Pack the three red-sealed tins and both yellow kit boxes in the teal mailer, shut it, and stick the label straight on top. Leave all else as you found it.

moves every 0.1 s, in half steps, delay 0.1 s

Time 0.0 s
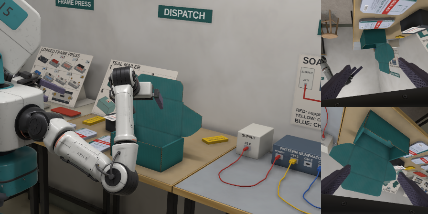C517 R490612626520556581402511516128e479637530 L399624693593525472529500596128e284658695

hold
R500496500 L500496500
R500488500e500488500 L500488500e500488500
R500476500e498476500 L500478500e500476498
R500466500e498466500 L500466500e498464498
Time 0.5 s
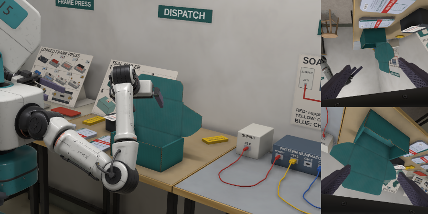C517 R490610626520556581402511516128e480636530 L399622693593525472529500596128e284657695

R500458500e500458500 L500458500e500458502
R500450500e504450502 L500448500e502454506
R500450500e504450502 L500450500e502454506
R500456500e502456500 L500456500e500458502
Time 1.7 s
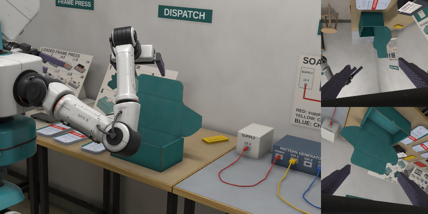C517 R490581626520556581402511516128e480606531 L399592692593526472529500596128e285627696

R500458500e500460500 L500458500e500460500
R500462500e498462500 L500462500e500460498
R500460500e498460500 L500460500e498458498
R500462500e498460498 L500460500e498458498
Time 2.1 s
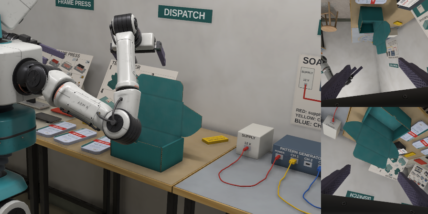C517 R490573626520556581402511516128e480599531 L399585692592526472529500596128e285620696

R500470500e496468496 L500470500e498464494
R500480500e496480498 L500482500e498478494
hold
hold
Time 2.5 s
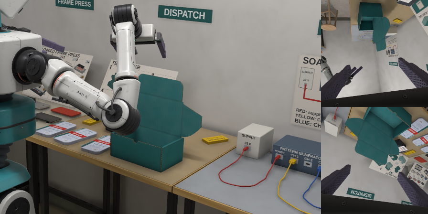C517 R490567626520556581402511516128e479592530 L399579692593526472529500596128e284613695

hold
hold
hold
R503500514507498507500 L497496512490498497500
R506500528513498517500 L492492527479498492500
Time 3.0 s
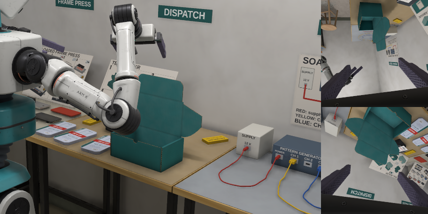C517 R490567626519555581402510516128e479593530 L399579693593525472529501596128e284613694

R507500538518498525500 L489488537473498488500
R508500544520496526500 L490486543467496487500
R512498545522496528500 L490486545465496487500
R514498545523496530500 L490484547465496487500
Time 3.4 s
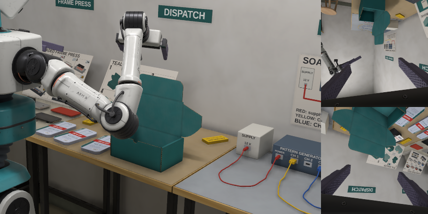C517 R492567635507546588401490514128e478596530 L397576701595510470528521594128e284619690

R518496545521498530500 L490482549465496489500
R522494544521500530500 L492482549465494489500
R524494542521502530500 L492482549465494489500
R525496540519502531500 L492482551463496489500
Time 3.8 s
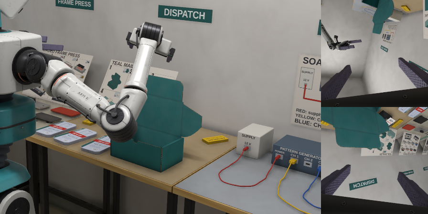C517 R496566644498534594406468509128e478597531 L395573711596496472527540587128e286621689

R527494540519502533500 L494480553463496489500
R529494540519502533500e506490503 L496480552465494489500
R531494538517504533500 L496480552465494491500
R531494536515504533500 L496478550463494491500
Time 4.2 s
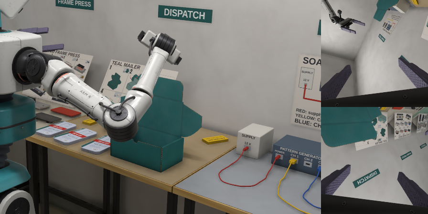C517 R503565654492517598419442503128e480595532 L393568724596479480529563572128e290623688

R533490537515506533500 L498478552463492491500
R535492537515506533500 L498480552465492491500
R535494535515506533500 L498482550465494491500
R535494533515506533500 L500482550463494493500
